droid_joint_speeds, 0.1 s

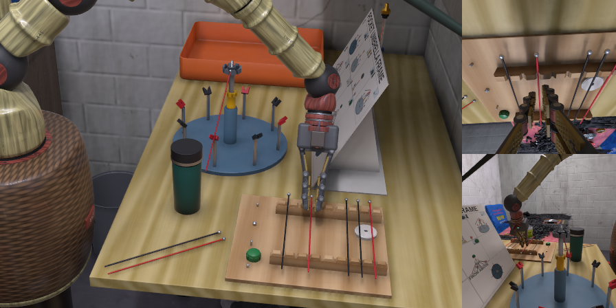R joints -18 47 25 64 -34 58 130, 709 78 924, 0 -49 -87, 100 -1 1, 13. Torso joints 324. Camera 651 -1213 1831, -9 85 -52, 99 12 2

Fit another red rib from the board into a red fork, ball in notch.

[0.02, 0.12, 0.02, -0.07, -0.03, -0.06, 0.03, 0.90, 0.000]
